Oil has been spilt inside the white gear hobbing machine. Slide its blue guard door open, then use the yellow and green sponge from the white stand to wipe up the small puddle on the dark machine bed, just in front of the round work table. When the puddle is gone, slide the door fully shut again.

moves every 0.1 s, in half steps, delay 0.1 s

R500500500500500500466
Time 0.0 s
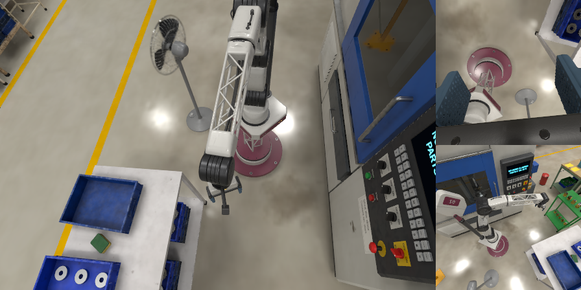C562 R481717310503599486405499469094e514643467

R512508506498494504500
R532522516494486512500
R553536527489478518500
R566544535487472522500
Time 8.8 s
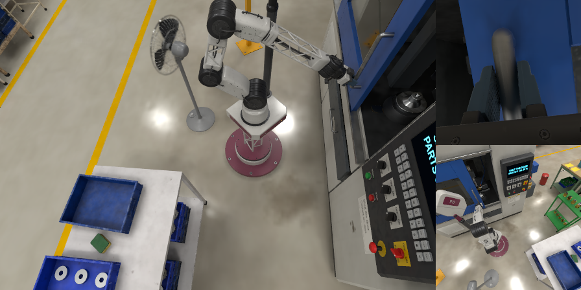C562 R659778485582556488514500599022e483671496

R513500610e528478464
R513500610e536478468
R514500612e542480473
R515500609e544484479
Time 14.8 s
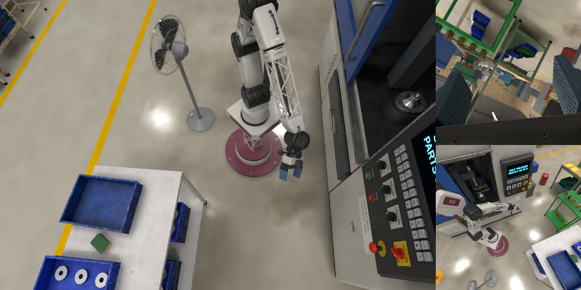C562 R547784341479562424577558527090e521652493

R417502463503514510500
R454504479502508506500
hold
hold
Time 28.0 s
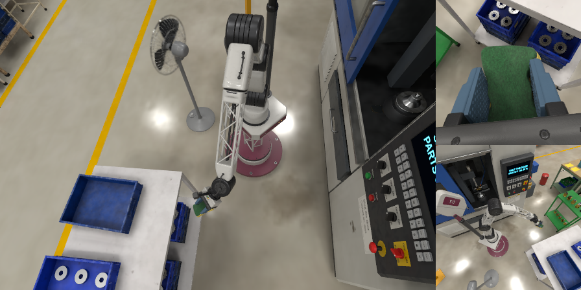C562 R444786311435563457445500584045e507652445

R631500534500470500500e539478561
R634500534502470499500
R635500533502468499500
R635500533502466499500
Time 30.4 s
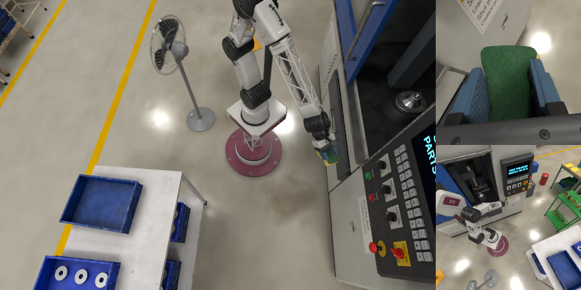C562 R609786373540565436415500447045e516653501

R593498610503462500500
R583498617503462500500
R568498627503462500500
R556498631501460502500
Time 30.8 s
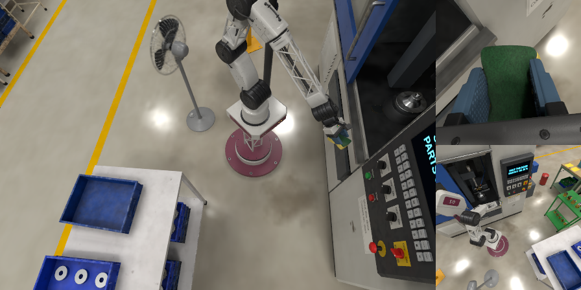C562 R629786400556567451435500424045e507658507

R551500634501460502500e434538529
R551502634503460500500e437540520
R557506632503460500500e451540505
R566510628503460500500
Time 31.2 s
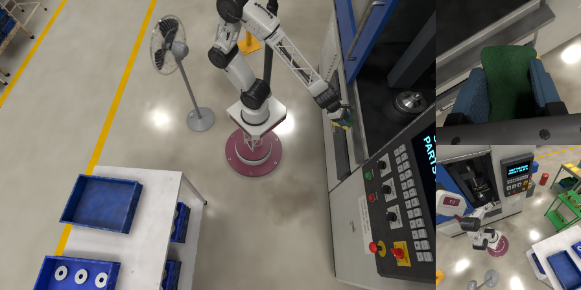C562 R640787428566568469458499409045e496664510

R581518614501460502500
R596526598502462499500
R610536570502466499500
R621542541500470497500
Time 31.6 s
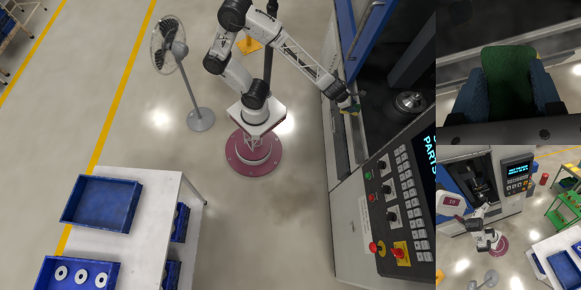C562 R659792448572568487483500401045e501672503

R625546513500476497500e591578461
R626550495500482497500
R618552487500486497500
R605552486500490497500
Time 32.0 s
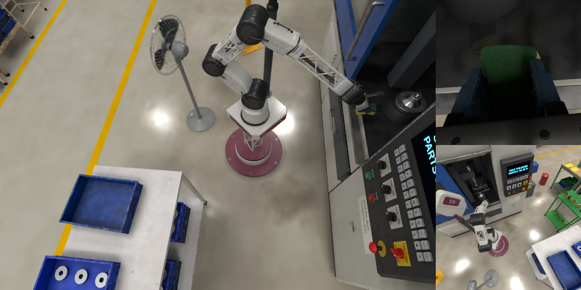C562 R684803449573568498497500400045e523686494

R582554489500494497500
R557558492e562544479
R535552494e546530485
R521542494e534518489
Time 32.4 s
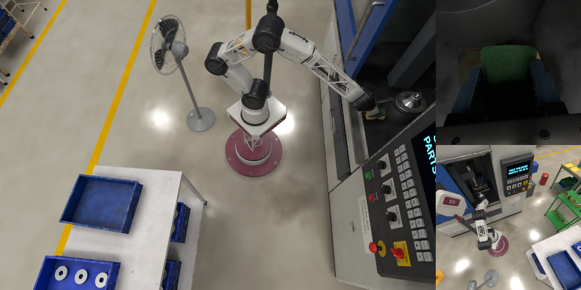C562 R697813447574568500500500400045e535693490

R509524496e518510494
Re506504498
hold
hold
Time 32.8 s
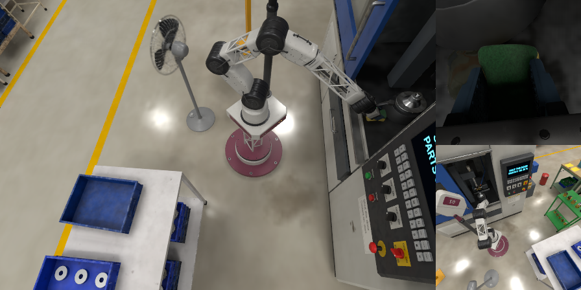C562 R698817447574567500500500400045e539695488

R512504509e513496498
R520504520e524488495
R519504528e519490498
R511504532e508496504
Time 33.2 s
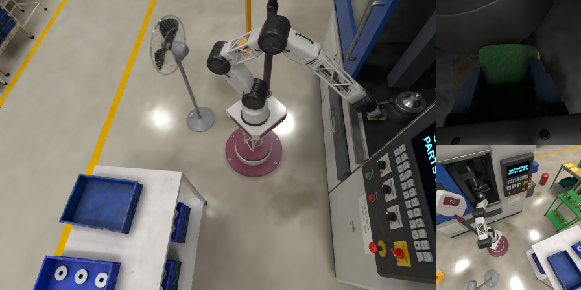C562 R701817449574567500500500400045e541693488

R506504535e501498504
R505504536e499498506
R506504538e499500506
R506504538e502500506
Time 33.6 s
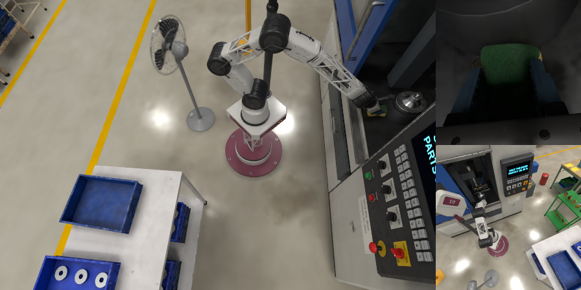C562 R702817456574567500500500400045e542692489

R507504540e504498505
R508504541e504498505
R507504540e504500505
R506504538e504500505
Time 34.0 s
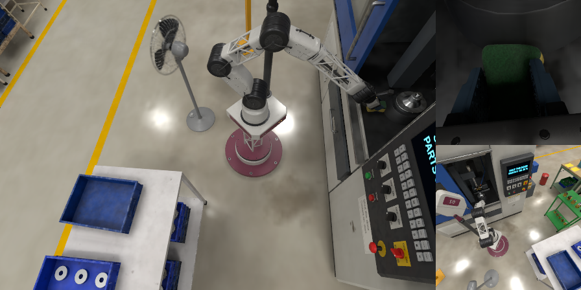C562 R703817464574567499500500400045e542691490

R506504535e505500504
R510504533e508500504
R510504530e508500504
R508504524e507500502
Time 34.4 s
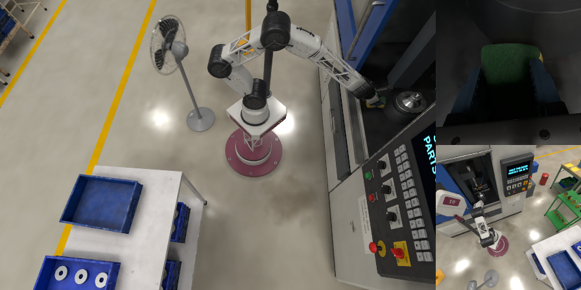C562 R705817472574567499500500400045e543690491

R505504504e504502499
R500504480e502506496
R495504464e498506494
R493504458e498506494
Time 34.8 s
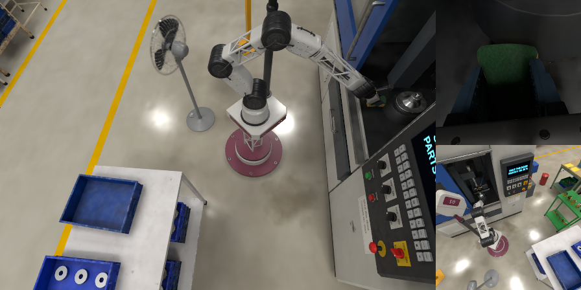C562 R705817471574567500500500400045e544691491

R494502452e498506494
R494502452e500508493
R494504449e500508493
R494504449e501508492
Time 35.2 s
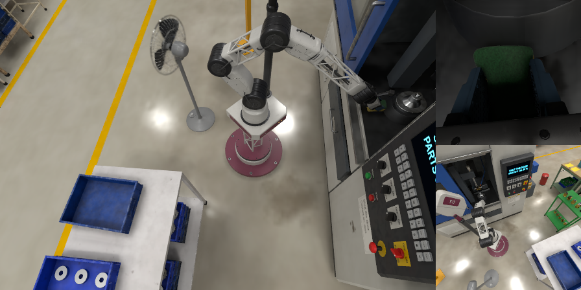C562 R704817462574567500500500400045e543691490

R495504451e503506490
R495504454e504506492
R492504459e500506493
R488500464e496502495
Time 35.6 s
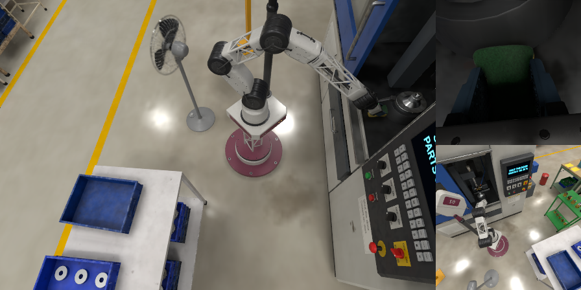C562 R702817451574567500500500400045e543692488

R483480478e487484500
R477458492e476466505
R462442503e457452512
R446440505500504500500e443448518
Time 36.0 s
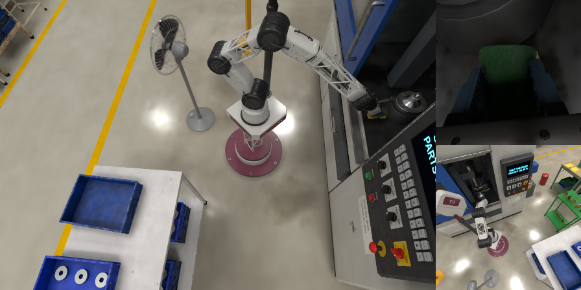C562 R697809449574567500500500400045e537687489

R458462504e458464514
R481486502
hold
hold
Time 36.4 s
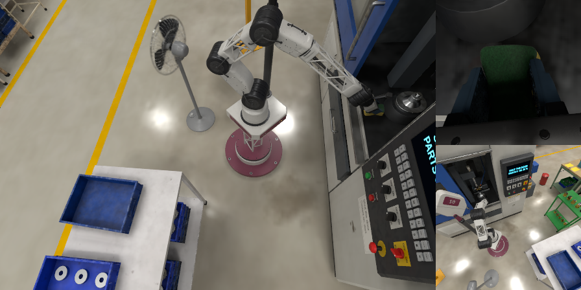C562 R691804450574567499498500400045e532682491

R500500500
hold
hold
hold
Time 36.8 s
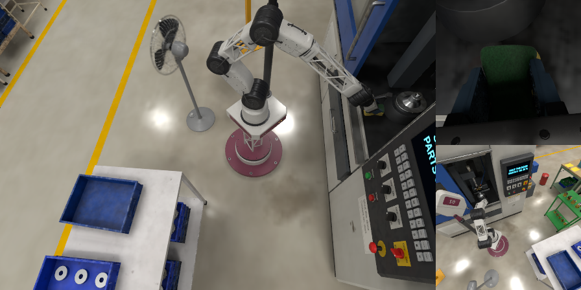C562 R691804450574567499498500400045e532682491

hold
hold
R474490502500502500500
R445478504500504500500
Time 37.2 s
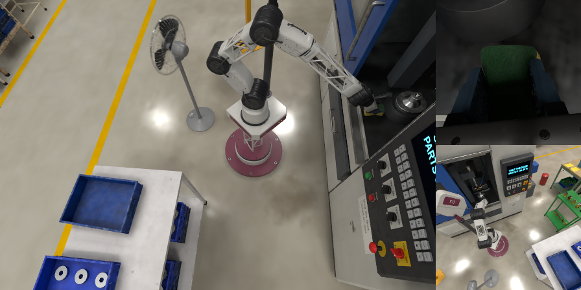C562 R689804450574567498498500400045e530681492

R424466505500508500500
R408462504500510503500
R392456499500514503500
R382454489501520502500
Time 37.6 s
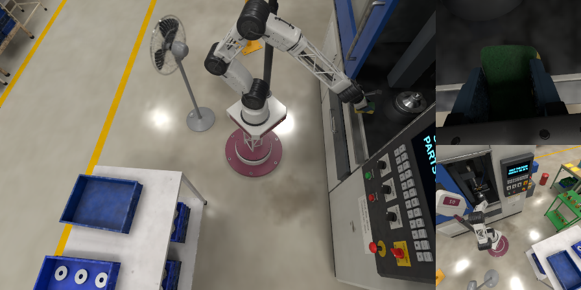C562 R670796450573568493491500400045e513673498

R384458465501524502500
R389462439500528503500
R401472412500534503500
R415478394500538500500
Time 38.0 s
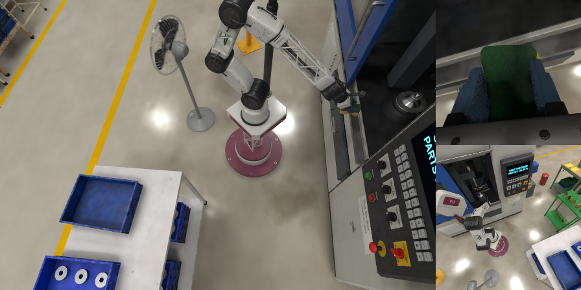C562 R647788439570568479471500404045e498663506

R430488380500540500500
R439492373497540500500
R447498367497540500500
R453498365499538498500
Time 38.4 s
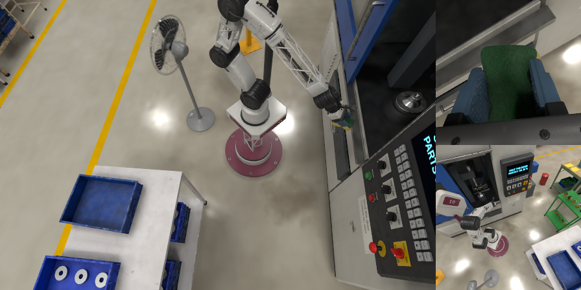C562 R635786417564567462449500414045e500660509

R449500366499538498500
R443500371497538500500
R429502379497540500500
R416500385497540500500
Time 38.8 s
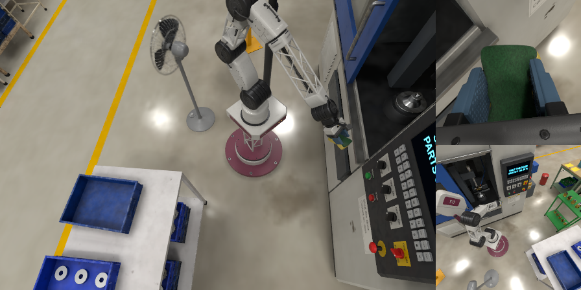C562 R624786390552566447428501430045e509658506

R405498394497538500500
R397498400497538500500
R390500407498540501500e525480476
R386502415498540501500e525476474
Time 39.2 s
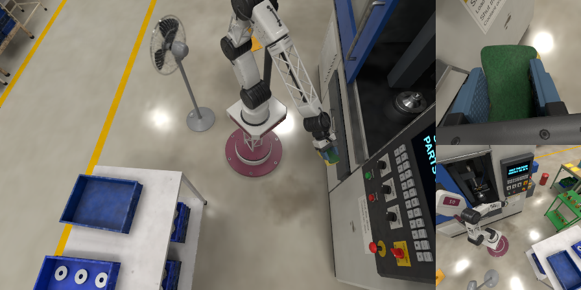C562 R604785368537565434412501452045e515657503

R383500421498540501500e519482476
R377500427498540501500e516488478
R374500432498540501500e513488478
R372502436498540501500e514490475
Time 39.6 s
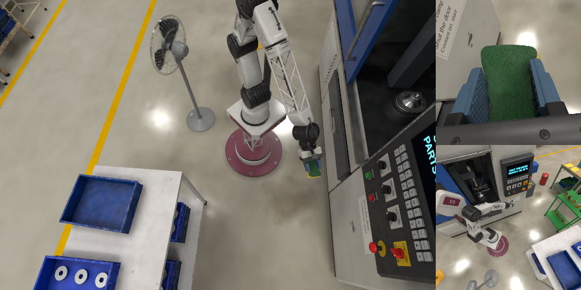C562 R576786351515565426402500481045e519653497

R370500440498540501500e512490473
R368500444498538501500e510492470
R366500448498538501500e508492467
R365500451498538501500
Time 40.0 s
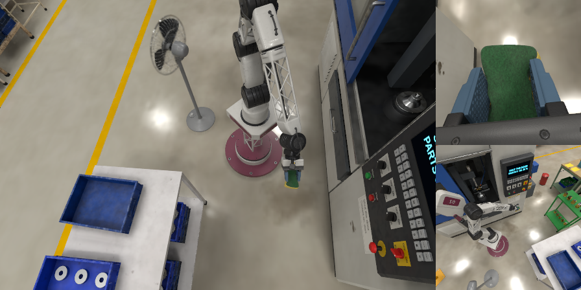C562 R552786341497565424400500504045e521651493

R366500456498538501500
R366500458498538501500
R367498460498538501500
R370500463498536501500
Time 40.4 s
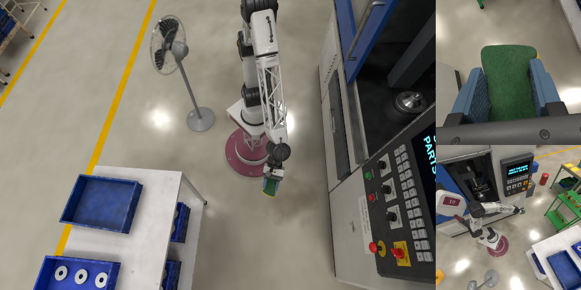C562 R521786330475564428406500533045e522650484

R380500467498532501500
R400500473500528503500
R441500485501518502500
R478500494
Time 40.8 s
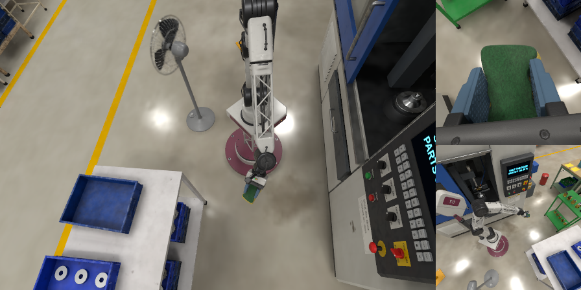C562 R502786325462564433413500550045e521651477

R496498498
hold
hold
hold
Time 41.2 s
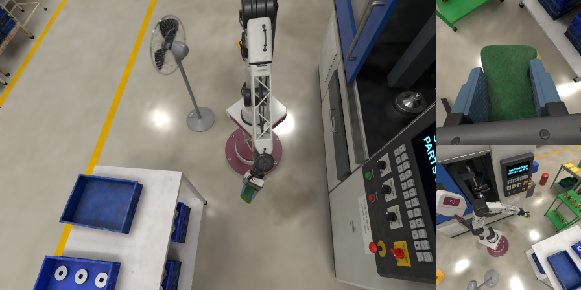C562 R501786325461564434414500551045e521650476

hold
hold
R503500500
hold
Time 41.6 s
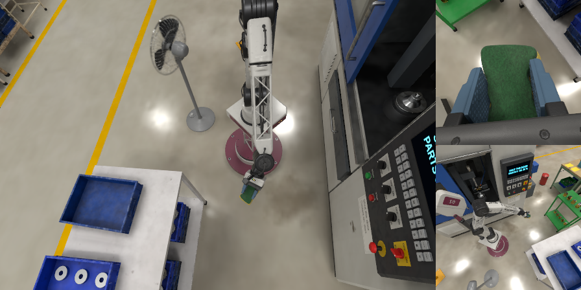C562 R501786325461564434414500551045e521650476

hold
hold
R462500489500510500500
R422500479498520501500
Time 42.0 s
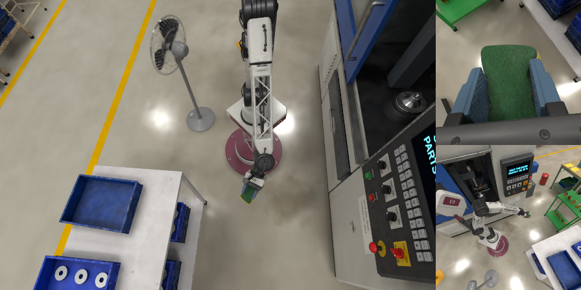C562 R498786324459564435415500553045e520650474

R392502473498526501500
R381502472500528500500
R374500469500530500500
R372500469500532500500
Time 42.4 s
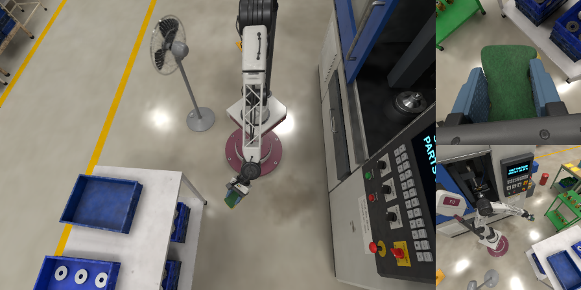C562 R475786318447564444427500568045e516652464

R370498467498532501500
R370500467498530501500
R369500469500528503500
R370500467501528502500
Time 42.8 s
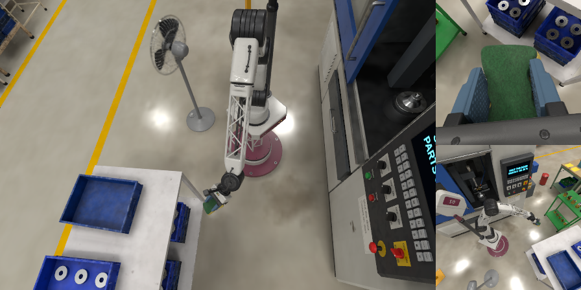C562 R447786312436563456443500582045e509654450

R372500469500528500500
R372500469498528501500
R370498467498528501500
R370500467501526502500
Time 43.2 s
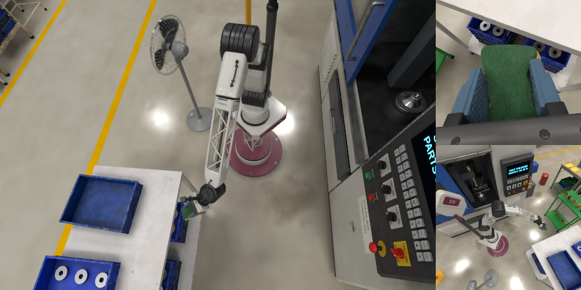C562 R420786305429563470461500592045e499659436

R372500469501524502500
R373500468498524501500
R372500466498524501500
R372500466501524502500
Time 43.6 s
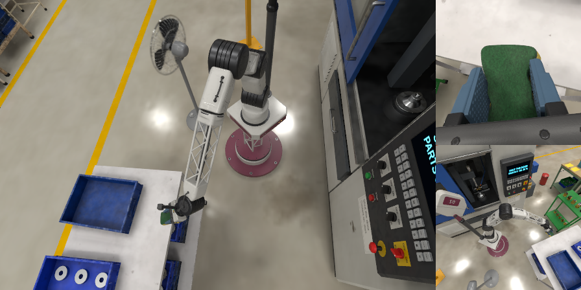C562 R397786299425563481476500597045e490664427

R373498468501524502500
R373500468498522501500
R373500468498522501500
R373500468500522500500
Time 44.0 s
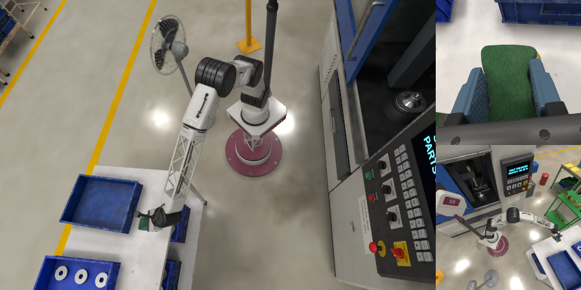C562 R370786292423563494492500600045e476673414

R373500468500522500500
R376500468500522500500
R377500470499524498500
R380500467499524498500
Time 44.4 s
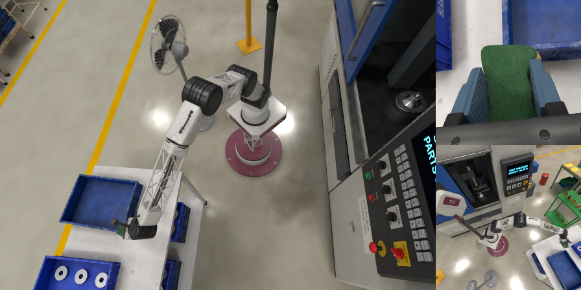C562 R344786286423564507509500600045e461685402

R384500469499522498500
R390502470500518497500
R392504473499518498500
R398508474499516498500
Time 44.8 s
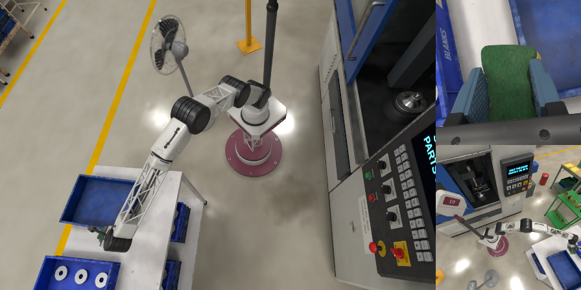C562 R320786279427566519524500597045e446701391

R402518473499514498500e436608461
R408542477500512500500e438624461
R420568480500510500500e444636465
R442590489500506500500e455614474
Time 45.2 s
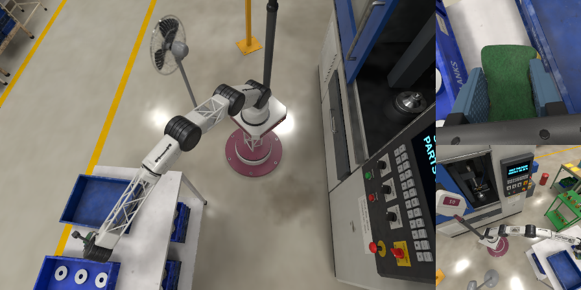C562 R300792274430567526535500594045e432723382

R465600496e471582482
R484594499
R493582500498500501500
R497562500
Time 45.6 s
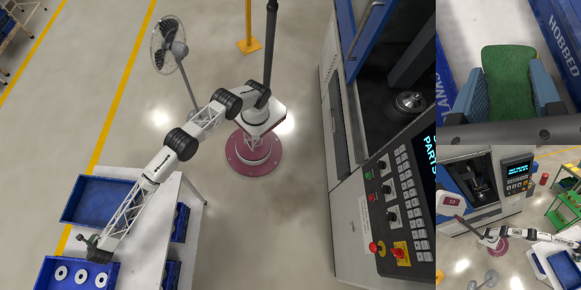C562 R293811274431567527536500593045e424742378

R498550501
R498524501
hold
R500504500
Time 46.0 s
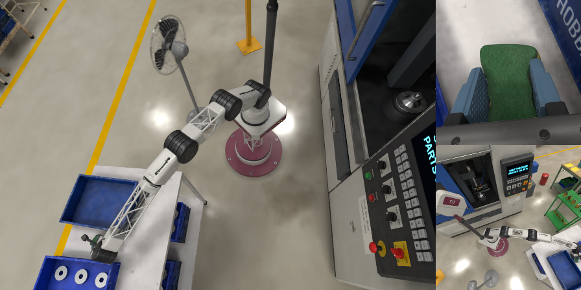C562 R292819274431567527536500593045e423747377

hold
hold
R500504500500500500539
hold
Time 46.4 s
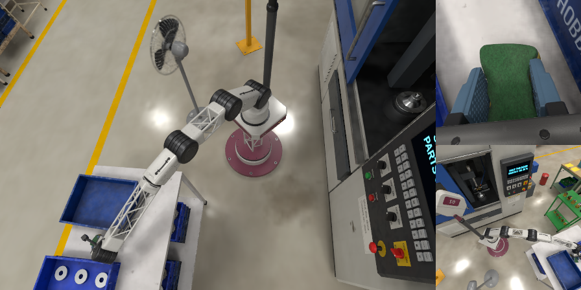C562 R292820274431567527536500593045e423747377

hold
R500502500
hold
hold
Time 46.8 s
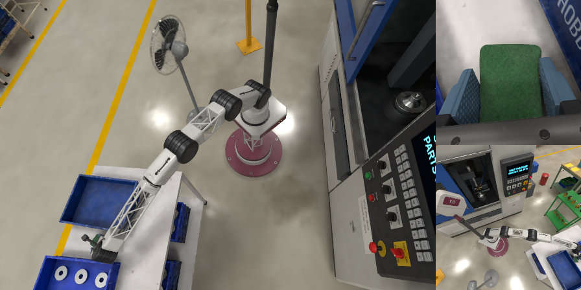C562 R292820274431567527536500593070e423747377

hold
hold
R504488499
R509464496502500499500
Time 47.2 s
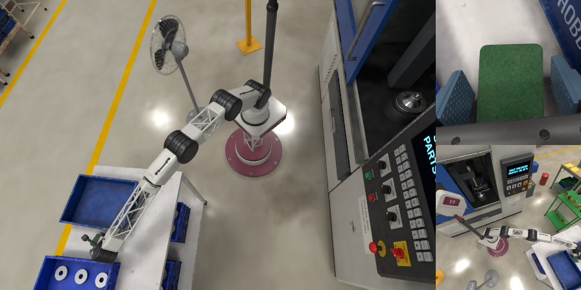C562 R292820274431567527536500593084e423747377

R516438495
R525420494500500500500
R543412498497500502500e532422513
R571416504491502504500e548382521
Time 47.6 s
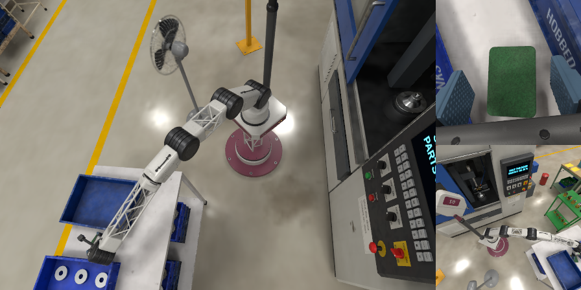C562 R297806272431567527536500593084e426740378

R592432513488504507500e562362529
R608458521485506506500e568366531
R616482525482506509500
R616492528477508510500
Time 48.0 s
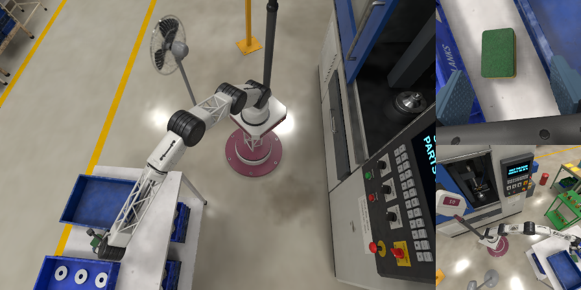C562 R317794276428566522539511592084e438714383

R618494527476510508500
R622496529473510508500
R627498529472510509500
R628496531470510507500
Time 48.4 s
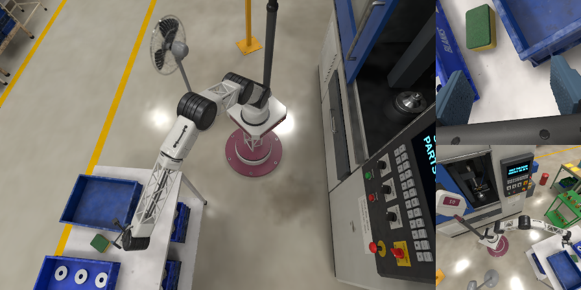C562 R345793282424563513543534584084e458692394

R628496531471508504500
R627494529472506503500
R629496528474504502500
R630496530476504501500
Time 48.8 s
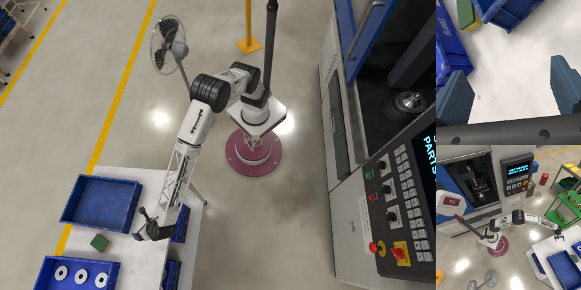C562 R372792289422562504545552573084e473679405

R630496530477504500500
R629496528478504497500
R627496529478502497500
R629496528478502497500
